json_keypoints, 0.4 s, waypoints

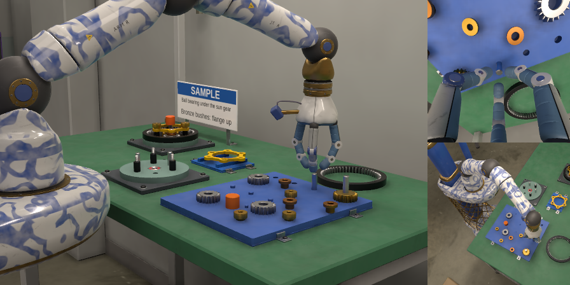R 627 -188 895, 0 1 -100, 84 55 0, 23, tips 0 -20 146, 17 10 146, -17 10 146. Base. Camera -350 -1003 1223, 63 74 -22, 76 -65 0
{"arm": {"points": [626.8, -189.2, 1014.5, 608.8, -200.2, 894.5, 644.6, -176.8, 894.6], "thumb": [0.0, -19.5, 146.3], "index": [17.1, 9.6, 146.3], "middle": [-16.6, 9.5, 146.3]}, "base": [0.0, 0.0, 0.000]}

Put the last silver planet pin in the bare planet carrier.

{"arm": {"points": [629.3, -189.4, 983.7, 612.0, -200.7, 863.5, 647.9, -177.3, 863.8], "thumb": [0.0, -19.5, 146.1], "index": [16.3, 9.6, 145.9], "middle": [-16.5, 9.3, 145.8]}, "base": [0.0, 0.2, 0.000]}
